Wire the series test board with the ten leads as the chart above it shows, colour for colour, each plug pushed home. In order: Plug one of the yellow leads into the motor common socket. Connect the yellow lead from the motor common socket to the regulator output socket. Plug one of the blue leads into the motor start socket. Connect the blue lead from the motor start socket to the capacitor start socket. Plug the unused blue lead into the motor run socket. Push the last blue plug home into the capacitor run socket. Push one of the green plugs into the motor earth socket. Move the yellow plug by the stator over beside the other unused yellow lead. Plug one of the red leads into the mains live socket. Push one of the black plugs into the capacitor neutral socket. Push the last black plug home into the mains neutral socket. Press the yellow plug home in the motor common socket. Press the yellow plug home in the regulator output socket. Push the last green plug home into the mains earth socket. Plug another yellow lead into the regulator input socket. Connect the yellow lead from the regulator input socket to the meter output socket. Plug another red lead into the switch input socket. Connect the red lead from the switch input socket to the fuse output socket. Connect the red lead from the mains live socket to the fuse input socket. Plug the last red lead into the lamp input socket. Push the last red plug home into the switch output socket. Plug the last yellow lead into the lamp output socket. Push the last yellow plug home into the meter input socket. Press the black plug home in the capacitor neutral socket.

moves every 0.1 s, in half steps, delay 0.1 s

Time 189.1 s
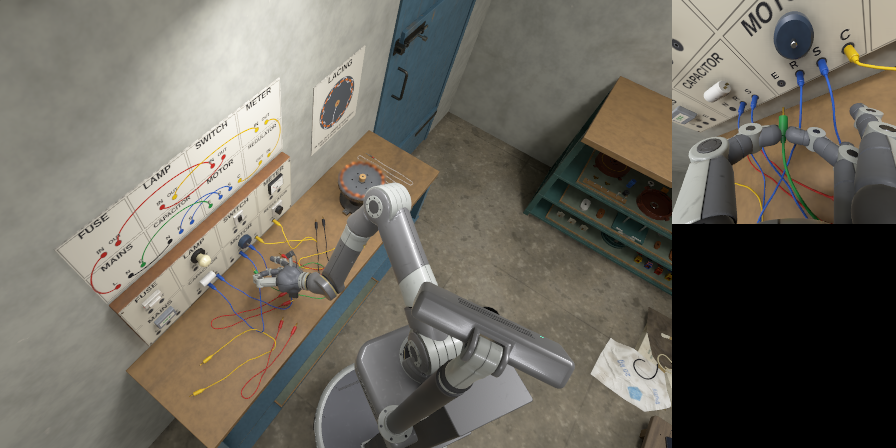C558 R459860415413541527548559564005t500485659i530595676m500512662r470595676e553740414

R453508523
R463506525
R473504519
R484502513
hold
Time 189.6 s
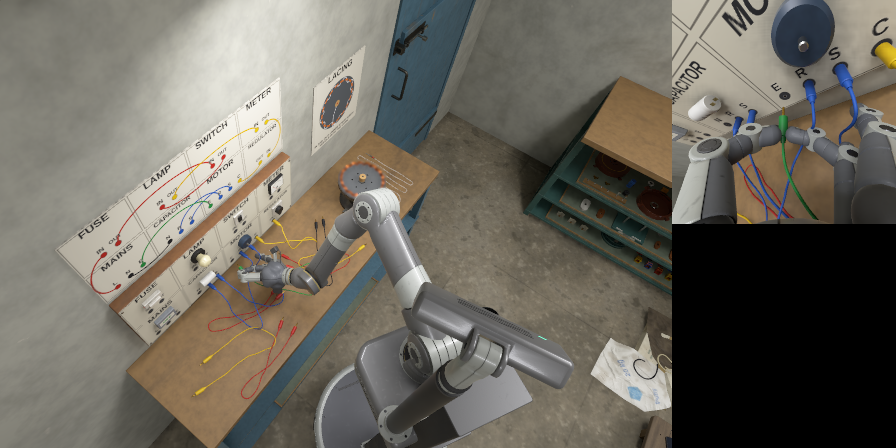C558 R446863420412540526547562563005t500485659i530595676m500512662r470595676e547746414

R499500503
R499500503
hold
hold
hold
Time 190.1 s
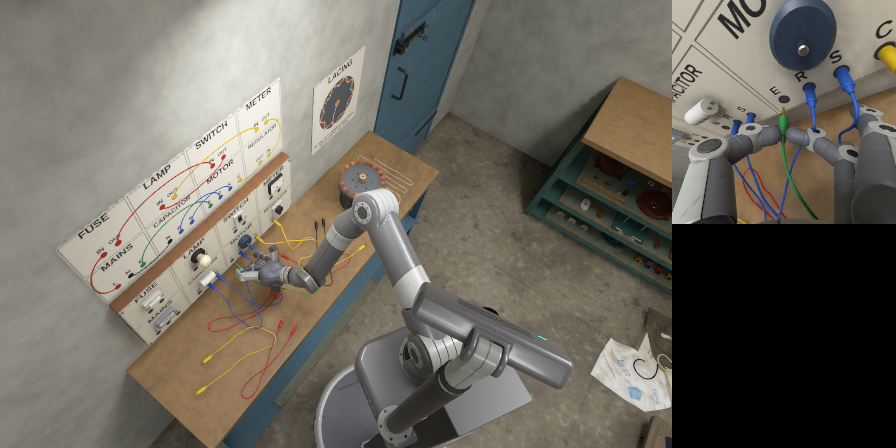C558 R445863421412540527547562563005t500485659i530595676m500512662r470595676e547746414

hold
hold
R497498503
R494498507501498502500
R490500508
R493502509
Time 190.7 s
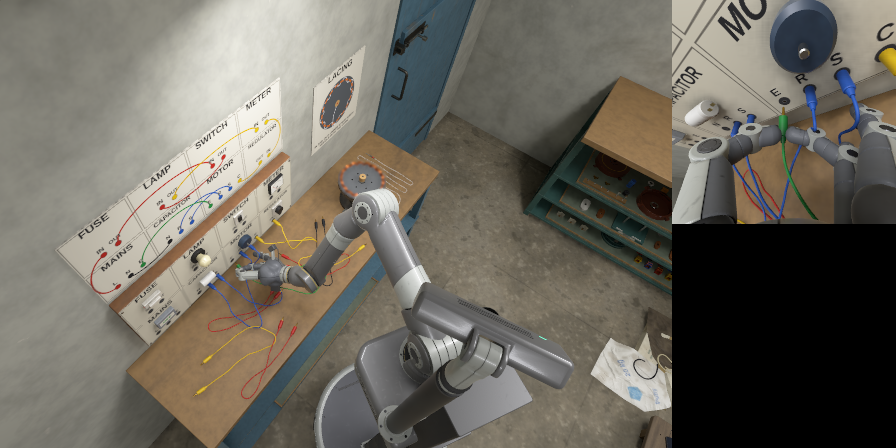C558 R445863422412539526547562563005t500485659i530595676m500512662r470595676e547746414

R491500506
R491498506
R491498506501502502500
R495498504507508508500
R500496500513514516500
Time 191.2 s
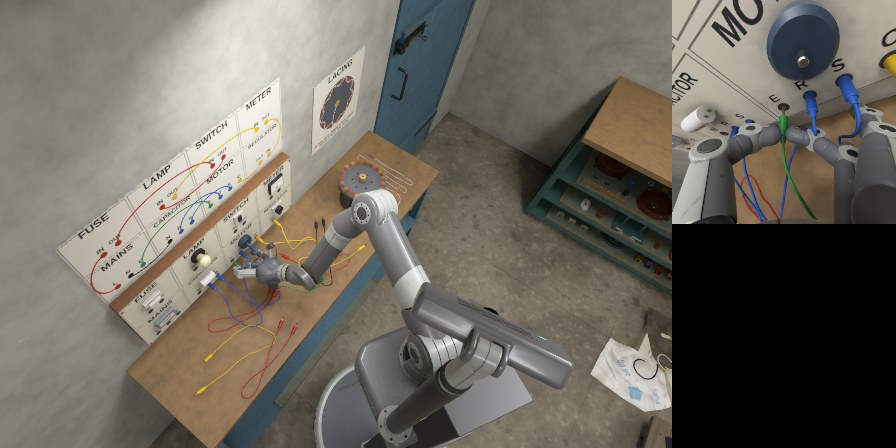C558 R443863424412539527547562563005t500485659i530595676m500512662r470595676e546747414

R501496502514518518500e495554515
R501494502514518520500t500516489i500499500m500475483r500499501
R500496500516518519500t500517489m500474482
R500498500514518520500t500515490m500476484
R500498500514518520500t500512492i500498501m500481488r500498501
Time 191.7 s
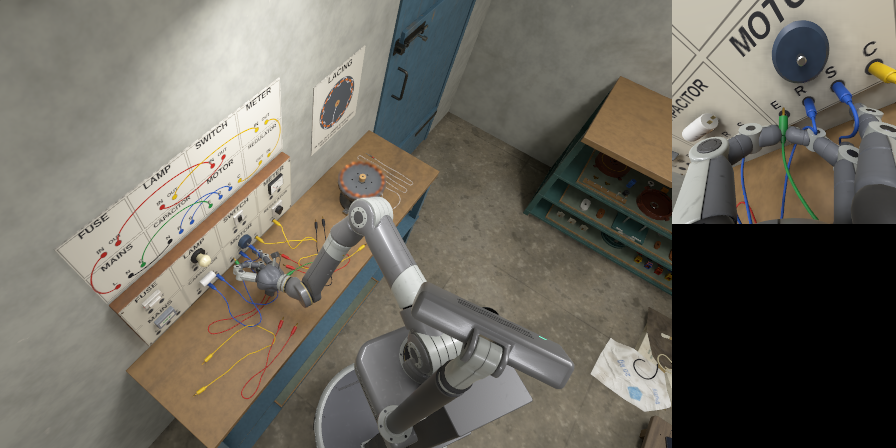C558 R443861424413520544546562564005t500485659i530594676m500512662r470595676e546762418

R503496501513516516500t500510494m500484491e500570506
R503498501508510510500i500499500r500499500
Rt500509494i500501500m500485491
R500498500501502502500t500510493m500484490r500501499
Rt500510494
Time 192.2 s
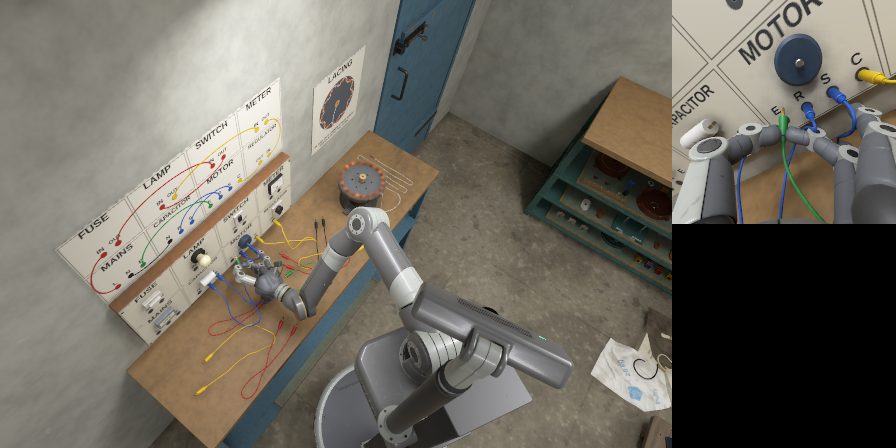C558 R443861425417506555546561564005t500485659i530593677m500512662r470593677e546776420

Rt500512493i500501500m500481489
Rt500514491m500478486r500501500
Rt500515490m500476484
Rt500516489m500475482
Rt500518488m500472480
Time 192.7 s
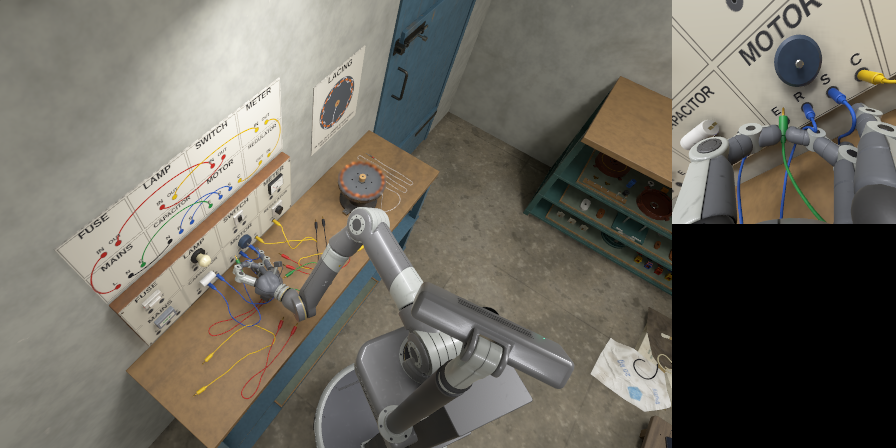C558 R443861425417505556546562563005t500485659i530595677m500512662r470595676e546776420

R502500499499496496500
R503502497492488490500
R506502493487484484500
R508502493486482480500
R508502493486480480500
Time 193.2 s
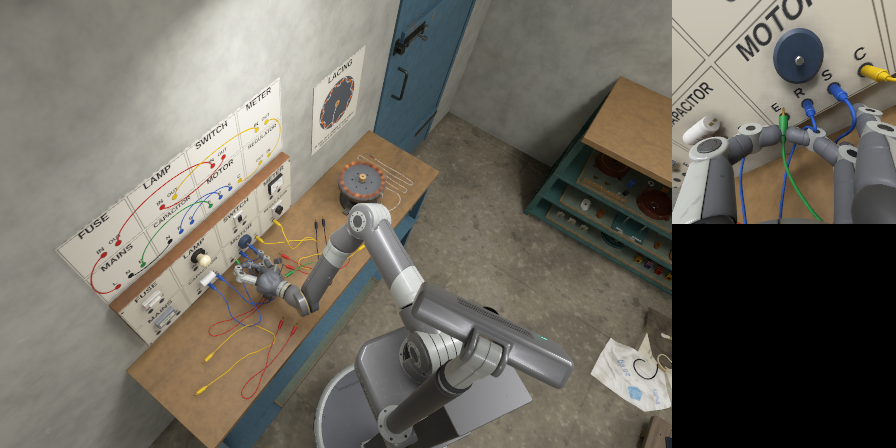C558 R444861424414514549546562563005t500485659i530595677m500512662r470595676e546768419

R509502494485478478500e496416478
R507502495485480478500
R504502494486482480500
R505502496490486485500
hold
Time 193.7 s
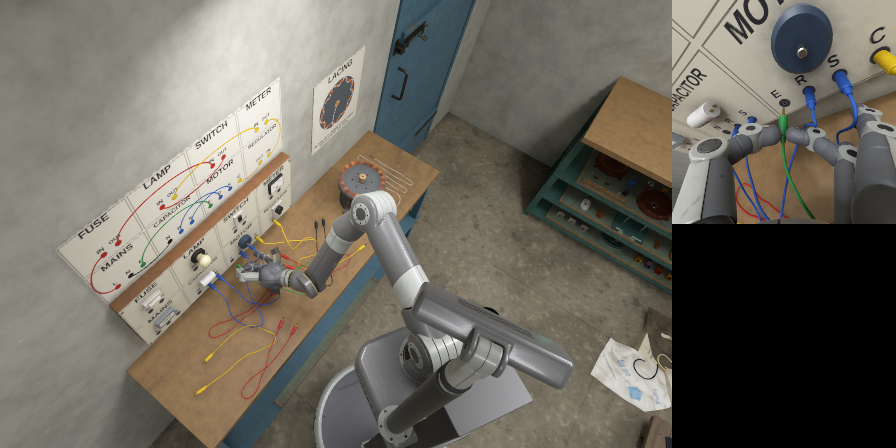C558 R445863421411536529546562563004t500485659i530595677m500512662r470595676e546749414

Rt500516489m500474482r500499500
R500500500t500513492i500498500m500479487r500497501
Rt500510494i500498501m500485491r500496501
Rt500509494i500498500r500499501
Rr500501500
R498500501i500501499r500502499
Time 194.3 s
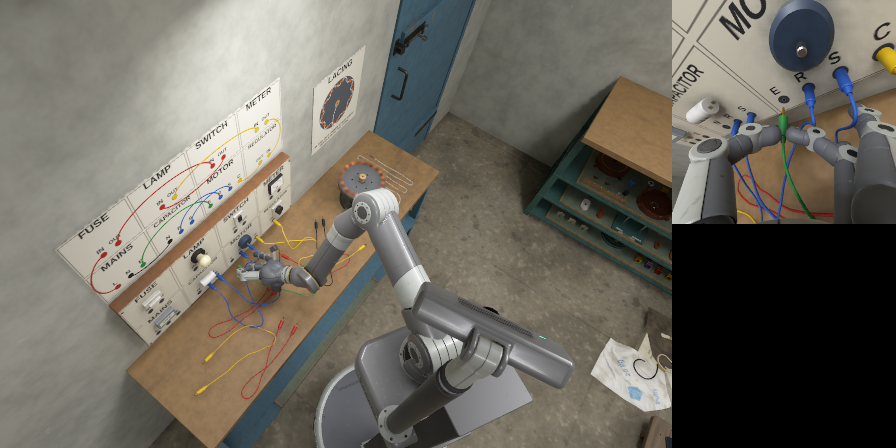C558 R446863421412539526546562564005t500485659i530592677m500512662r470592677e547746414

R495498504
R492498507
R490498508
R491500506
R493500505
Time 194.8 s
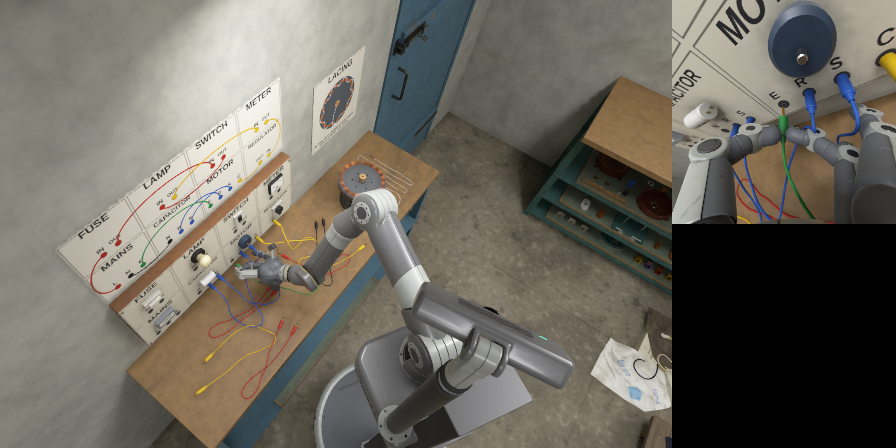C558 R444863423412539526546562564005t500485659i530594676m500512662r470593677e546746414

R491498506
R490498506t500510494i500501500m500484490r500501500
Rt500512493m500481489
Rt500513492m500479487
R498498501505506507500t500515490m500477484
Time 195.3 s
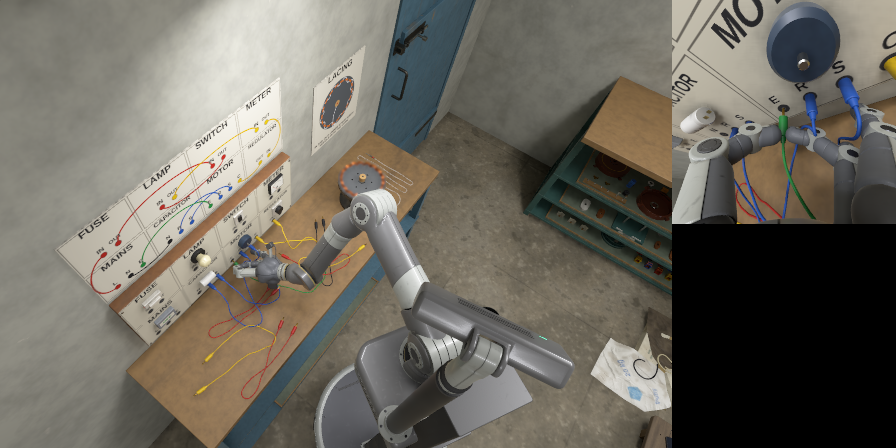C558 R442863424412539526546562563005t500485659i530595676m500512662r470595676e546747413

R498496501510514513500t500516489m500474482
R500498500509510512500t500518488m500472480
R501498502507504506500
R501496502507508508500e495522504
R500496500510514515500
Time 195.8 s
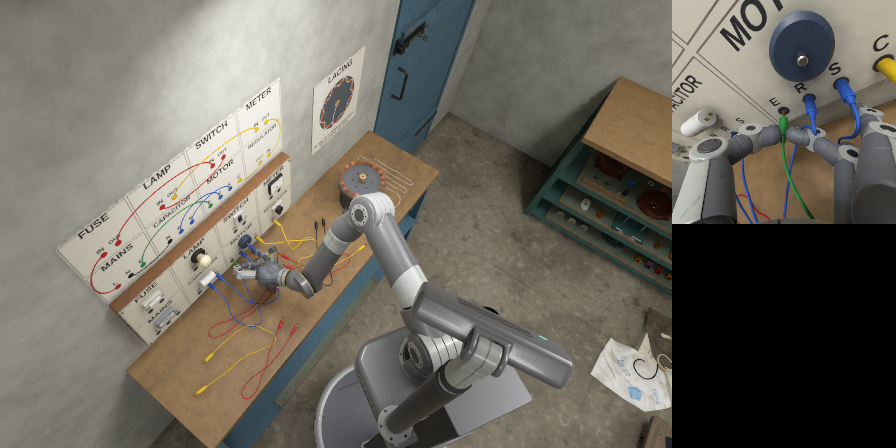C558 R443862424411530535546562564004t500485659i530595676m500512662r470595676e545752415

R498498501509510512500
R499496503504506505500
R501496502506508510500
R500496500513514516500
R501496502514518518500t500517489i500499500m500474482
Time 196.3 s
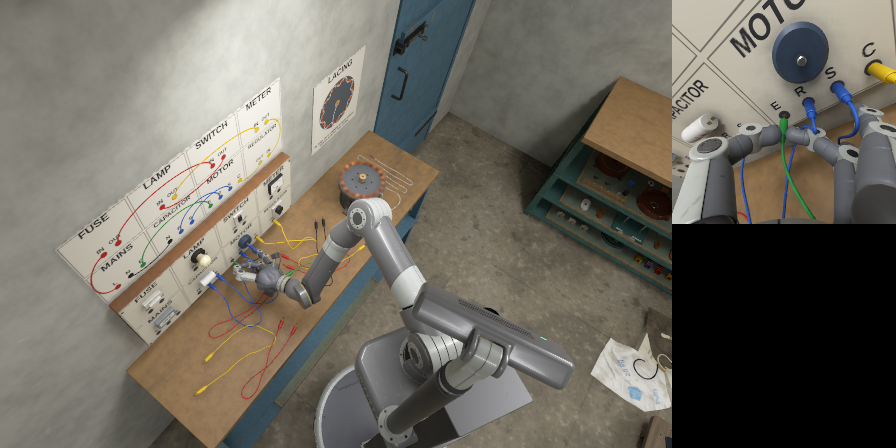C558 R443861424413519545546562564004t500485659i530595676m500512662r470595676e545761417

R500496500514518518500m500473482e498572507
R502498499510512513500t500518488m500472481
Rt500516489m500474482r500499500
Rt500518488m500472480
R500498500
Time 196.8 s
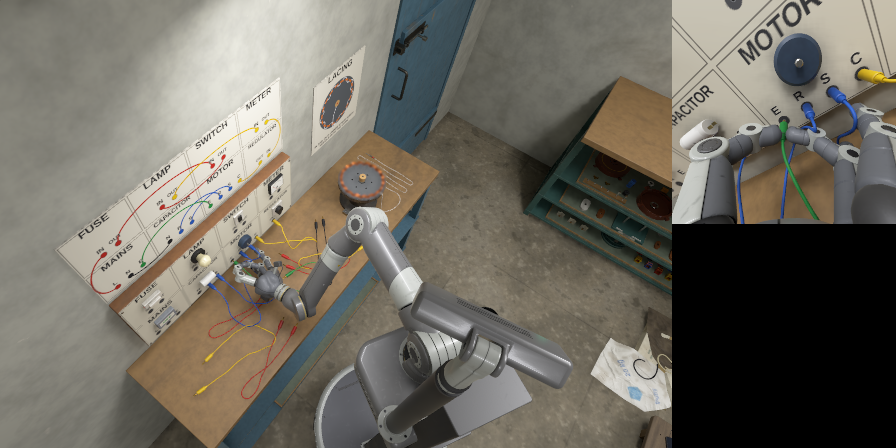C558 R443861425417506555547562563004t500485659i530594676m500512662r470594676e545775419

Rr500501500
hold
R495498504499498498500
R490498508499496496500
R485496512499496496500
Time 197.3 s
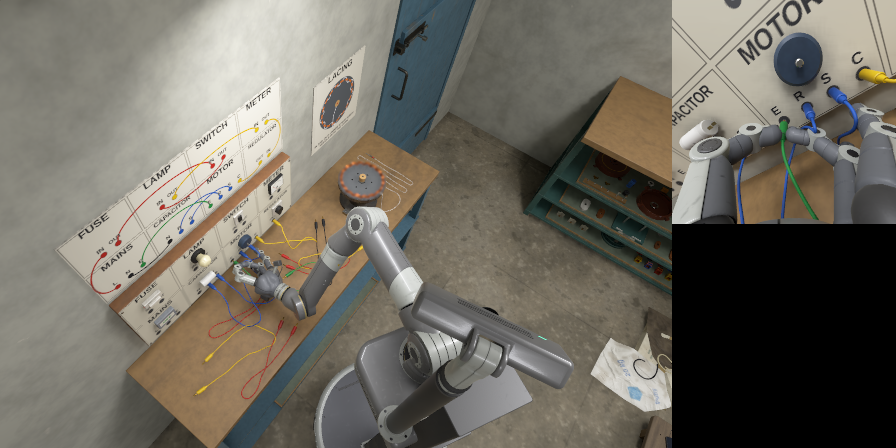C558 R442861425416507554546562563004t500485659i530594676m500513662r470595676e545774419

R482498514496496495500
R482498514496494495500
R481496516498494494500
R481496516
R483496511
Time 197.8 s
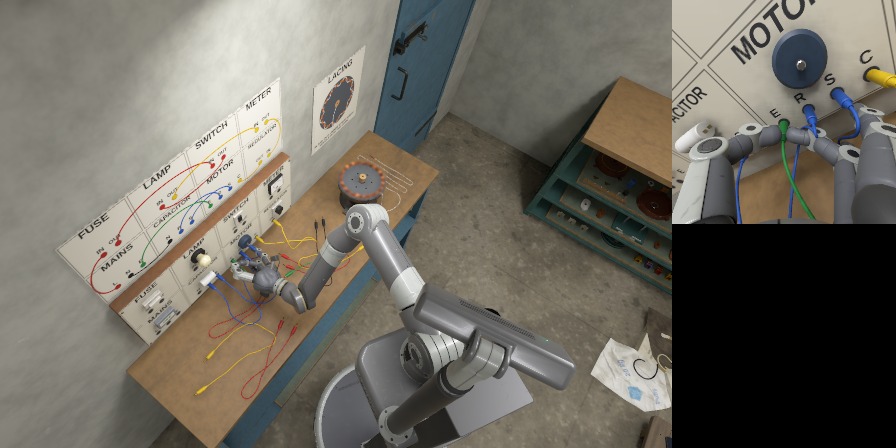C558 R440861427415513551547562563005t500485659i530594676m500513662r470595676e544769418

hold
hold
hold
hold
R488496509
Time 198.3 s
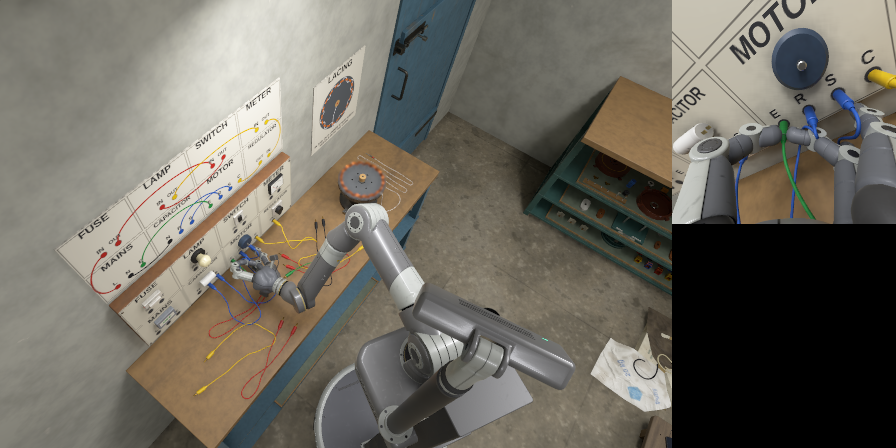C558 R440861427415513551547562563005t500485659i530594676m500513662r470595676e544768418

hold
hold
hold
R490496508t500515490i500503499m500474483r500502499
R491496506t500507494i500513493m500486490r500514492
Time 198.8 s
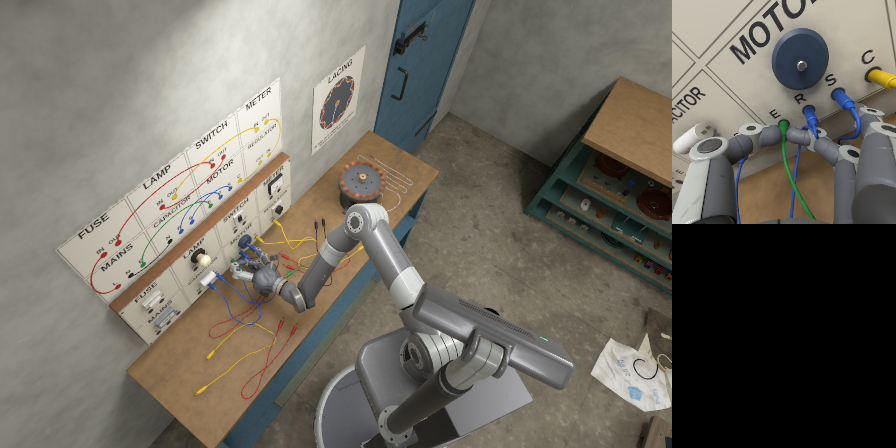C558 R440861427415513550547562563005t500485659i530594676m500513662r470595676e544768418

R495496504t500498498i500525485m500500497r500520488
R498496501t500494500i500521487m500505499r500521487
R504498499t500493500i500514490m500506499r500518487
R507500495i500509493m500506500
R509498494t500498500
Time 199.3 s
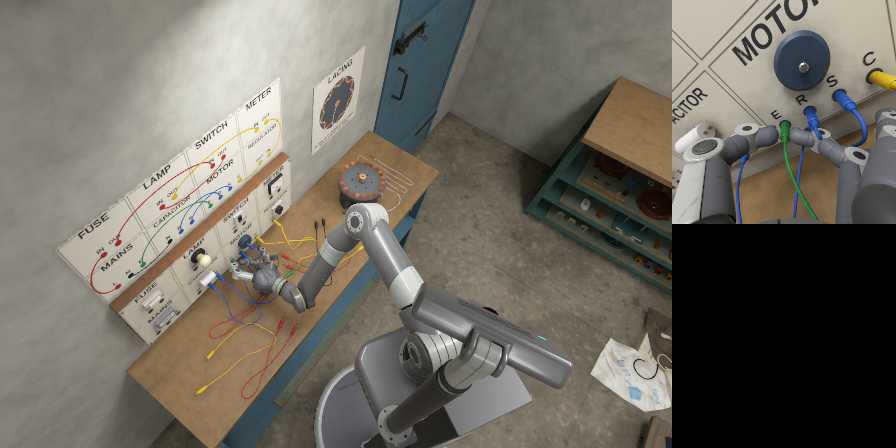C558 R440860426415512550546562564015t500480658i530620661m500518660r470621660e544768418

R514496492
R524492484
R533488474e516490507
R543484468m500499500e517490506
R554486462e525496509
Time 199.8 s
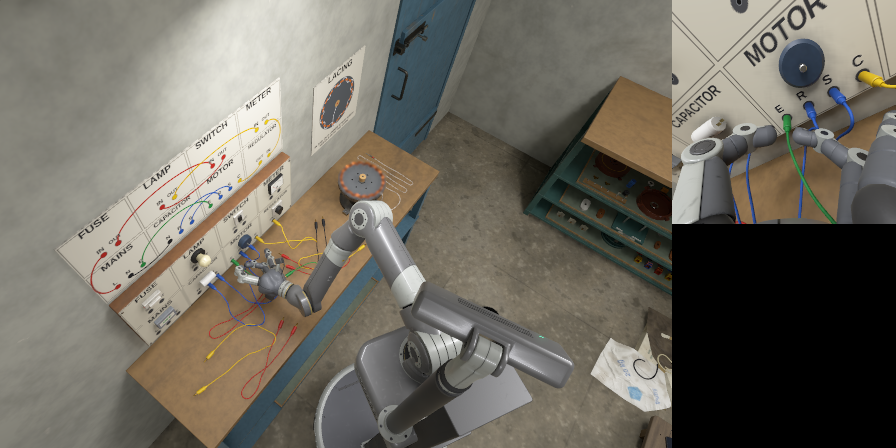C558 R446858422414513550547561564019t500479658i530625657m500521660r470624657e547766419

R560490455m500498500
R565490453
R566492455502500499500
R562490461505498496500e527502509
R555486476512498491500e517478504
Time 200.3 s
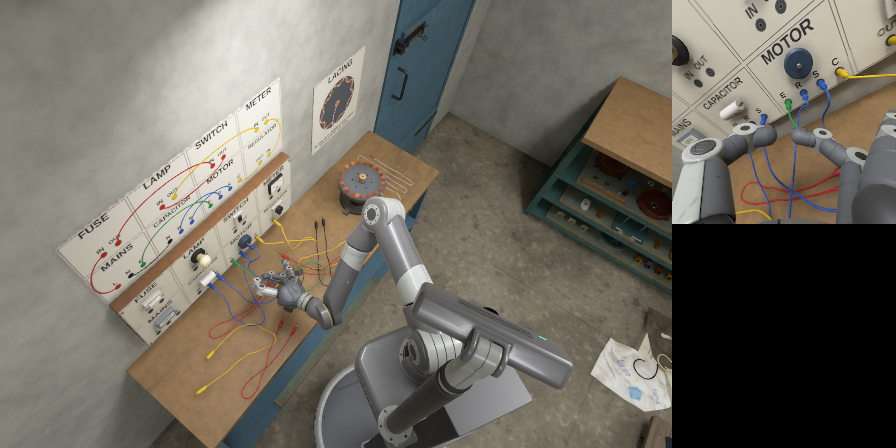C558 R464855410415514550548560564017t500479658i530625657m500519660r470624657e556767423

R546482491516498485500
R537484502517498483500
R529484508519498482500
R518486508514498486500
R510492505508500493500
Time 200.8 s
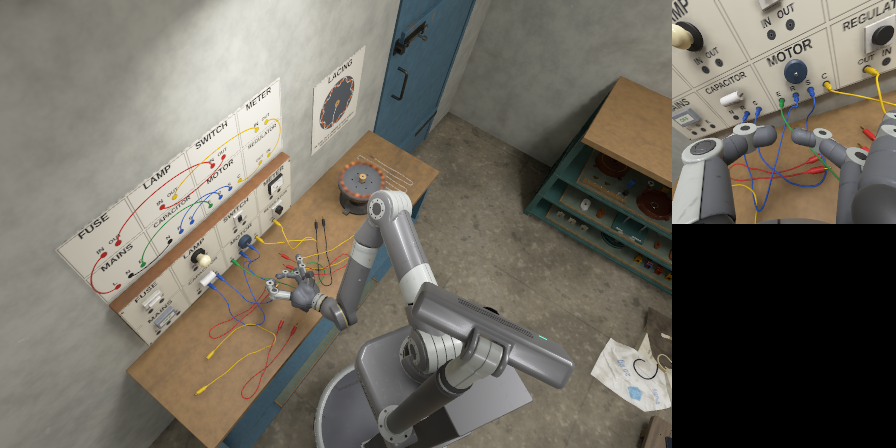C558 R475851409416518551553542573017t500479658i530625657m500519660r470624657e559757422

R506496504503500497500
R503498501
hold
hold
hold
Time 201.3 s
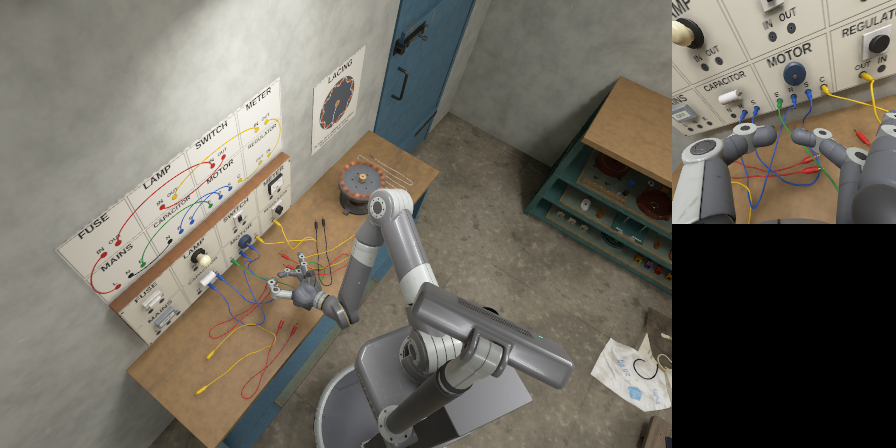C558 R476850409416519551554539574017t500479658i530625657m500519660r470624657e559753421

R506500504501504497500
R513502510503508492500
R523502519505512485500e497482493
R530500527505518481500
R536502531504522477500
R541504533503524475500
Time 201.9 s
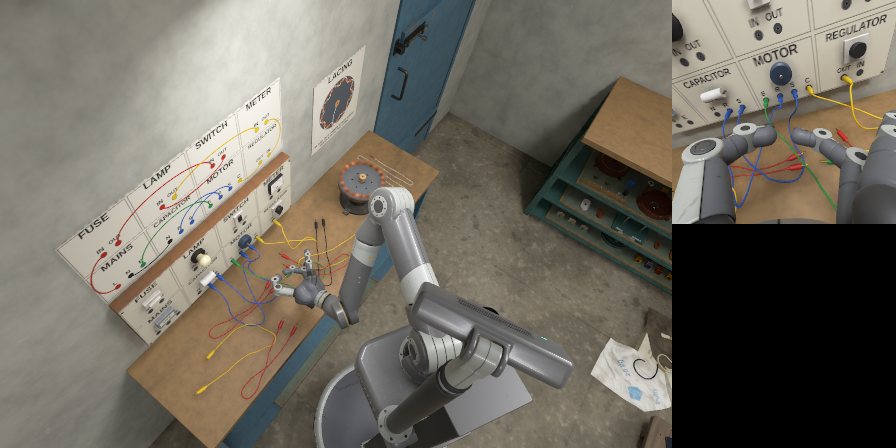C558 R481851414423526559564531570017t500479658i530625657m500519660r470624657e559750420

R541504533501526476500
R540504536499526477500
R540504536498526477500e497466486
R540502536495528481500e496464484
R542504537488530485500
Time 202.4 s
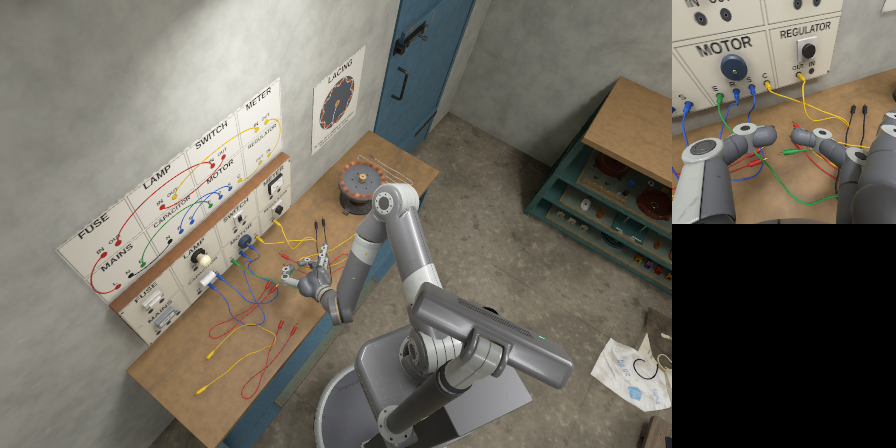C558 R493852424447540575584513553017t500479658i530625657m500519660r470624657e560742418

R543504539485530489500
R544502541484530491500
R544504541484530493500
R547504542485532495500
R547504544486532497500
